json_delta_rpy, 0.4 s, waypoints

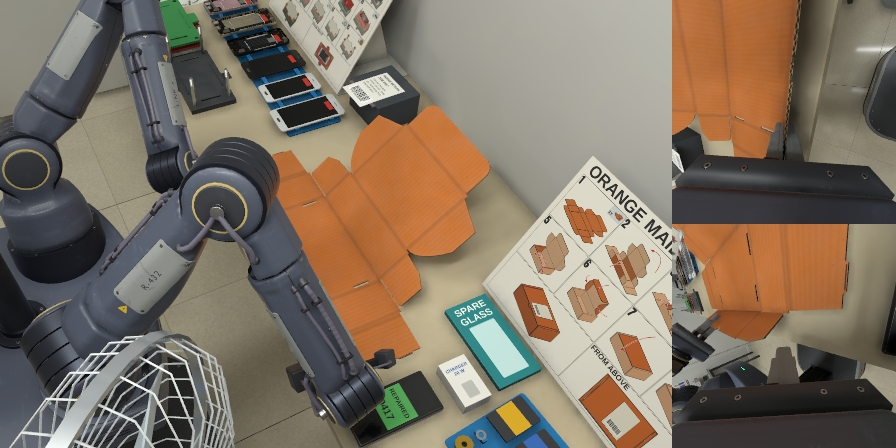R 360 -249 40, 0 71 -70, 0 -70 -71, 0. L 390 42 37, 52 0 -85, -85 0 -52, 3. Base. Camera 149 -734 977, 31 57 -76, 90 -44 3

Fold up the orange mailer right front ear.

{"right": {"position": {"x": -1.2, "y": 0.6, "z": -1.9}, "rotation": {"roll": -0.5, "pitch": 0.2, "yaw": 0.2}}, "left": {"position": {"x": 0.3, "y": -1.1, "z": -2.0}, "rotation": {"roll": 0.0, "pitch": -0.3, "yaw": 0.0}, "grip": 0.00}, "base": {"forward": 0.0, "left": 0.2, "turn_left": 0.0}}
